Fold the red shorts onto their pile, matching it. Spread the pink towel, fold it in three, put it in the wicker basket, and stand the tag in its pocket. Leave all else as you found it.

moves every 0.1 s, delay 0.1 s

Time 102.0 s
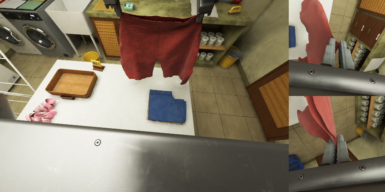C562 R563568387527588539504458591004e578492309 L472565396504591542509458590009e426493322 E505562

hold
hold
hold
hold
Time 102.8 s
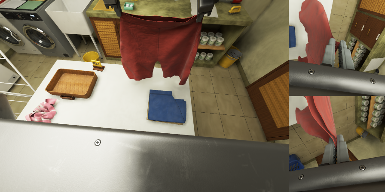C562 R563568387527588539504458591004e578492309 L472565396504591542509458590009e426493322 E505562

hold
hold
hold
hold
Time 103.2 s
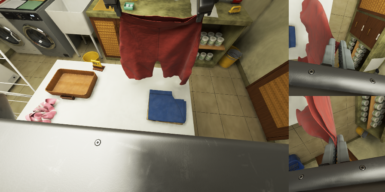C562 R563568387527588539504458591004e578492309 L472565396504591542509458590009e426493322 E505562

hold
hold
hold
hold
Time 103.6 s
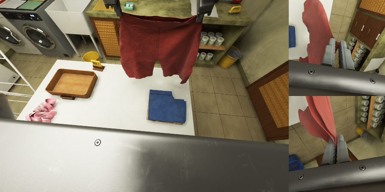C562 R563568387527588539504458591004e578492309 L472565396504591542509458590009e426493322 E505562

hold
hold
hold
hold
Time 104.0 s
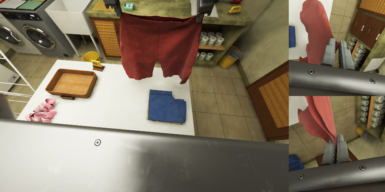C562 R563568387527588539504458591004e578492309 L472565396504591542509458590009e426493322 E505562

hold
hold
hold
hold
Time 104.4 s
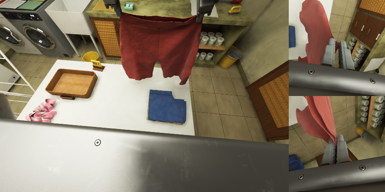C562 R563568387527588539504458591004e578492309 L472565396504591542509458590009e426493322 E505562

hold
hold
hold
hold
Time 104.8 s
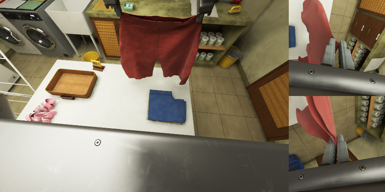C562 R563568387527588539504458591004e578492309 L472565396504591542509458590009e426493322 E505562

hold
hold
hold
hold
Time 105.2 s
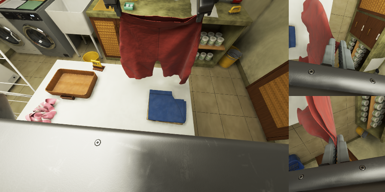C562 R563568387527588539504458591004e578492309 L472565396504591542509458590009e426493322 E505562

hold
hold
R500500499
R500500498496494499500 L500499499498500500500
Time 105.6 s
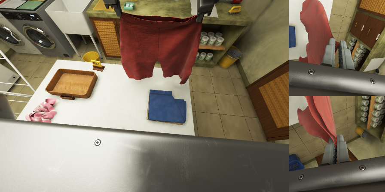C562 R563568387527588539504458591004e578492309 L472565396504591542509458590009e426493322 E505562

R499501497491488498500 L500499498497500500500
R499500497489485497500 L500500497496500501500
R498501497488484497500 L500500497496500501500
R499501497488484497500 L500500498496500501500
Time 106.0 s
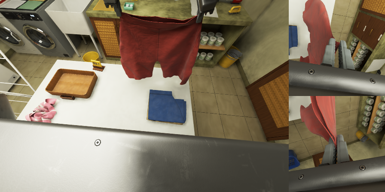C562 R563568386524591534491467594004e577492310 L472565395504592539509461592009e427493322 E505562

R499500497488484497500 L500500498496500500500
R499500497489484497500 L500500498496500500500
R499500497489484497500 L499499498496500500500
R499500497488484497500 L499499497496500501500
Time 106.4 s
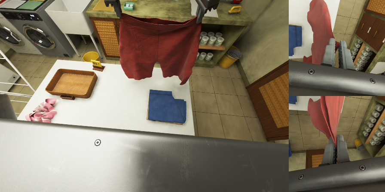C562 R563569385521595524469483594004e573493311 L472566395503594534509466594009e430493323 E505562

R499500496488485497500 L500500497496500501500e506505504
R499500496488485497500 L501500498496500501500
R500501497489485497500 L500500498496500500500
R500500497491487498500 L500499498496500500500
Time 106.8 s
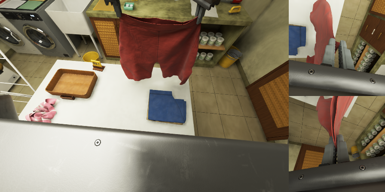C562 R562569384521597513450499586004e565495312 L472566394503596529510471595009e432495324 E505562

R500500497495492499500 L500499497496500500500
hold
hold
hold
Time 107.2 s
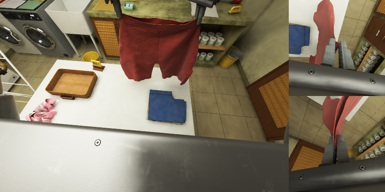C562 R562569383521598507439507579004e561497313 L472566393503597524509476597009e435495324 E505562

hold
hold
hold
hold
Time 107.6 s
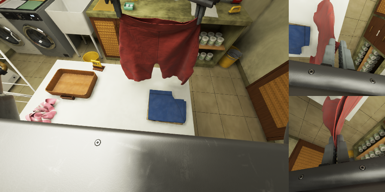C562 R562569383521597507439507579004e561497314 L472566393503597524510476597009e435495324 E505562

hold
hold
hold
R504503501503506501500e511505503 L503504501501500500500
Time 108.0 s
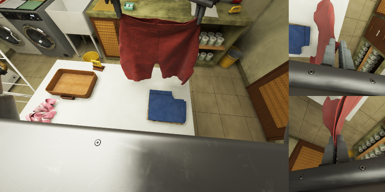C562 R562569383521597507439507579004e561497314 L472566393503597524510476597009e435495324 E505562

R507507503506511503500 L506508503502500500500
R510509505508514504500 L508510504503500500500
R511509505509515504500 L510510504503500500500
R511509505509515504500 L509510504503500500500
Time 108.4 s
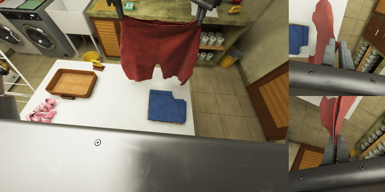C562 R565571384519597511449500586004e568498314 L474568394503597526509474596009e435496325 E505562

R510508504509515504500 L508509504503500500500
R509507504509514504500 L507509504503500500500
R509508504509514504500 L507510504503500500500
R509508505509514504500 L508510503503500500500
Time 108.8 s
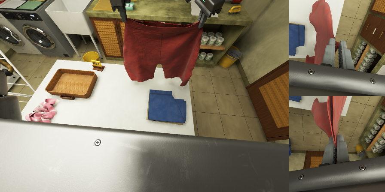C562 R568575386517597520468487594004e578499314 L477572396503595530509470595009e436499327 E505562

R510509505509515504500 L509509504503500500500
R511508505509515504500 L509510504503500500500
R511508504509515504500 L508510504503500500500
R510508504509514504500 L508510503503500500500
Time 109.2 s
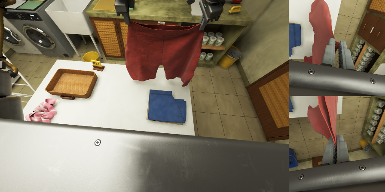C562 R572578388516595528488474596004e587501314 L480576398503594533509467594009e437502328 E505562

R509509504509513504500 L507509503503500500500
R506512503506509503500 L504512502
R503515501 L501516501
R500518500 L500518500
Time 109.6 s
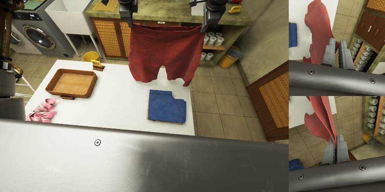C562 R576582390517592535506463593004e593505313 L483580399503593537509463593009e439504330 E505562

R499519499 L499519500
R499519499 L499519499e497508504
R500517498 L498518498e497507503
R497516492 L496515493e492504502
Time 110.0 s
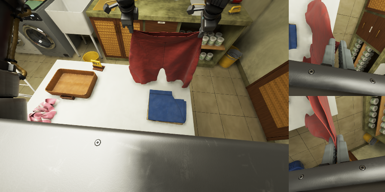C562 R576590390517592535507463593004e595509315 L483588399503593537509463593009e438508332 E505562

R493513486499500500500 L492514486e486503501
R490512483 L489511483e482500500
R488512482 L487512481499500500500e482501500
R488511482499500500500 L488512482e484501500
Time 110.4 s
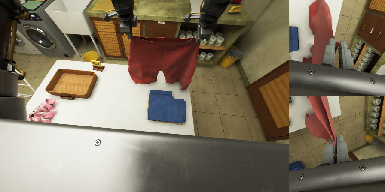C562 R573596386517592535507464593004e595511316 L481594395503593537509463592009e433510332 E505562

R489512482 L489513482498500500500e485501499
R491512483 L490512483
R491513482499501500500 L490512483
R490512482 L490512482499500500500
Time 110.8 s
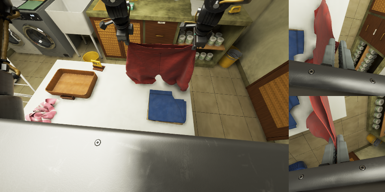C562 R569601379517593534507465593004e597512316 L477599389503594535509465593009e427510332 E505562

R489512482498500500500 L489512482498500500500
R490514481 L490514481
R492516480498500500500 L492516480498500501500
R494518478498500500500 L494518478498500501500
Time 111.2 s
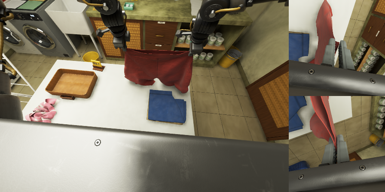C562 R565606373517593532507466594004e596514317 L473604382503594534509466594009e422512332 E505562

R495517479497500500500 L494517478497500501500
R495518478 L494518478
R494518478498500500500 L493517479498500500500
R493518478498501500500 L492518479498500500500e494507501
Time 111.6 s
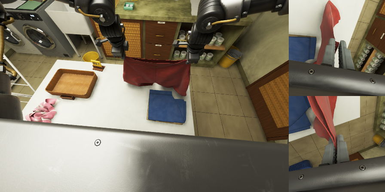C562 R563613364517594529507469595004e596517318 L470612373502595531510469595009e418515333 E505562

R493517478497501500500 L493518478497500500500e495506501
R494517478 L494518478
R495518478498500500500 L494517478498500500500
R494518479498500500500e496507504 L494517478498500501500
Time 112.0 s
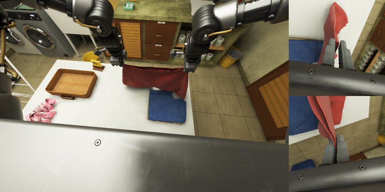C562 R560620356517595526508472596004e596520319 L468619365503596528510472595009e416518333 E505562

R494517480497500500500e495506504 L494517479497500501500
R496510487 L495511487
hold
R500500498500500500500 L499500499
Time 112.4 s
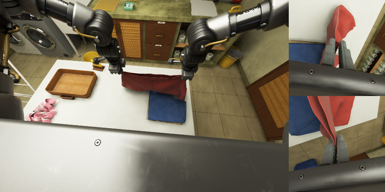C562 R558627349516596524508475596004e594523321 L465625358502597526510474596009e415522334 E505562

hold
hold
R500500500
hold
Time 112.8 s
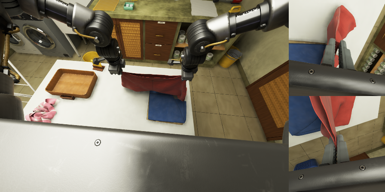C562 R558627348516596524508475596004e594523321 L465625358502597525510475596009e415522334 E505562

hold
hold
hold
hold
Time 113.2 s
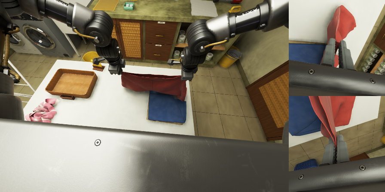C562 R558627348516596524508475596004e594524321 L465625358502597525510475596009e415522334 E505562

hold
hold
hold
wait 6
R499509490499500500500 L499509490e495514503
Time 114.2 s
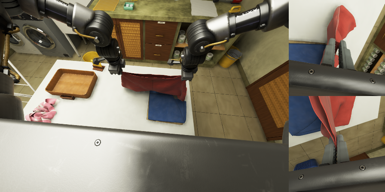C562 R558627348516596524508475596004e594524321 L465625358502597525510475596009e415522334 E505562

R498518480 L498518480499500500500e494524505
R497524473498500500500 L497525474498500500500e495524505
R497524474498500500500 L496524474498500500500
R497524474498501500500 L497524473498500500500
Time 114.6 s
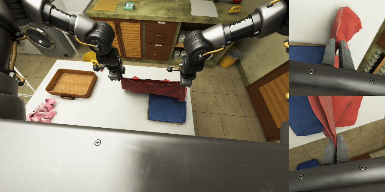C562 R557634341516596522508476597004e593527322 L464632350502597524510476597009e413528336 E505562

R498524474498501500500 L497524473497500500500
R498524473497500500500 L497524473
R498524474 L497524474498500501500
R497524474498500500500 L497524474498500501500
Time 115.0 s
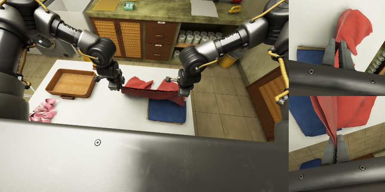C562 R556643331516597519508479598004e591535325 L463641340502598521510479597009e414536337 E505562

R497524474498500500500 L497524474497500500500
R497524474497500500500 L497524474e497531500
R497524474e496529502 L497524474498500500500e499534501
R498524475498501501500e500534500 L497524475e503530500
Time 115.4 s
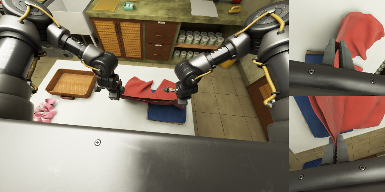C562 R555653321516597516508482598004e587545326 L462651330502598518510482598009e415546338 E505562

R499523477e500533498 L498522477499500501500
R500522478499500500500 L499521478499500501500
R500522478 L499521479e502530498
R499522478499500500500 L499522479499500500500e496536495
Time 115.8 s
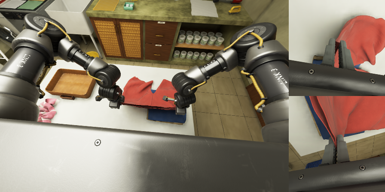C562 R554662312515598515509484598004e586557326 L461660321501599517510483598009e417557339 E505562

R498521478 L498523478
R497521478499500500500 L497522478499500500500
R499522478 L498522478
R500522479499500500500 L500521479499500500500
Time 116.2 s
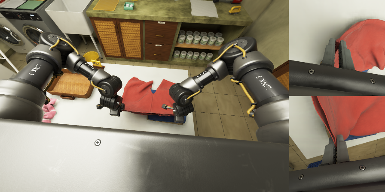C562 R554670304515598514509485598004e584568325 L461668314501599516510484598009e418570336 E505562

R500522479 L500521478499500500500e500530491
R499522478499500500500 L499521478499500500500e496534487
R499521478 L497522479499500500500
R498519480 L497521480
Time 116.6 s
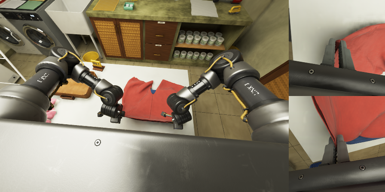C562 R553680295515598512509486599004e580578323 L460678304501599514510486599009e417582333 E505562

R499518481 L499518481
R499518482 L500517482
R500518482e500524489 L499517482
R500517482e506527486 L499517482e496523486
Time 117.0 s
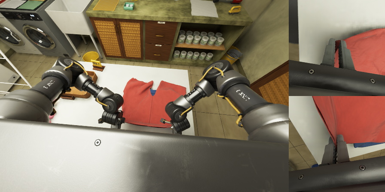C562 R552687288515598512509486599004e578587320 L460685297501599514510486599009e417591329 E505562

R499517482e505526485 L498517482e492526482
R499517482 L498517482e492525482
R499516483 L498516484
R499510489 L499510490
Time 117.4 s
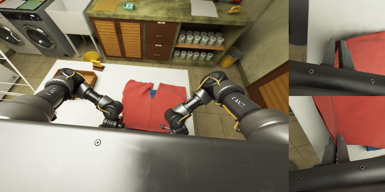C562 R552694281515598512509486599004e579597315 L459692290501599514510486599009e415601323 E505562

R500504495
L500500499
hold
hold
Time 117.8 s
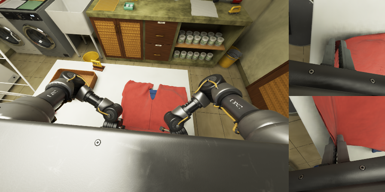C562 R552696279515598512509486599004e578600313 L459694288501599514510486599009e415603320 E505562

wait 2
R500504499 L500504497499500500500
R500509498500500501500e513509492 L500508495498500501500
R499512497500500502500e518512488 L499510493497500501500
R499512497e519513487 L500509493
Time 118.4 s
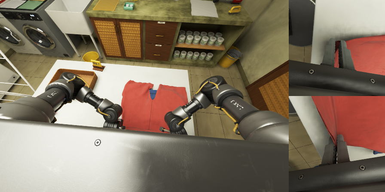C562 R552698279514598512509486599005e580602312 L459696287501599512510488599009e414604320 E505562

R498511497500500502500e516511488 L499509492498500500500
R498510497e515510490 L499509493498500500500
R499507498 L499506495498500500500
R500503499500500501490
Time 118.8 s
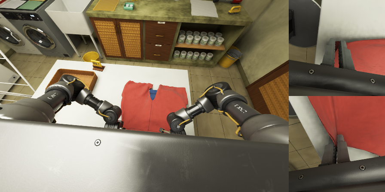C562 R551702278512598512509486599005e586606307 L459700284500600509510491599009e413606318 E505562

hold
R500500500
hold
hold
hold
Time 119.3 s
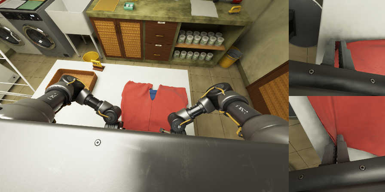C562 R551702278511599513509486599004e587607306 L459700284500600509510491599009e413607318 E505562

hold
R500501499499500500513
hold
hold
hold
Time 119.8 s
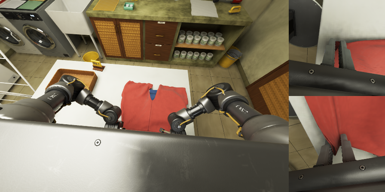C562 R551703278511599512509487599017e587607306 L459700284500600509510491599009e413607318 E505562

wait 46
R500500500500500500516
hold
hold
hold
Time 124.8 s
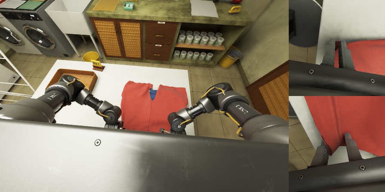C562 R551703278511599512509487599033e588607306 L459700284500600509510491599009e413607318 E505562

R500500500500500500517
hold
hold
hold
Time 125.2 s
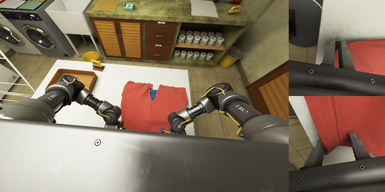C562 R551703278511599512509487599050e588607306 L459700284500600509510491599009e413607318 E505562

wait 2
R501490499500500500503
R501479498500500500507
R500473498
R500474497500500500510
